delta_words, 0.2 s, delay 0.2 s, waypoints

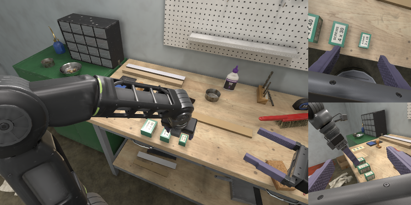R 310 445 278, -75 7 66, 66 -1 75, 110. L 101 551 398, 15 93 33, 92 0 -40, 80. Camera 684, 0 69 72, 100 0 0

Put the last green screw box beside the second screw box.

R away 1 tipaway 0 L left 2 up 3 near 2 tipaway 0 open 20
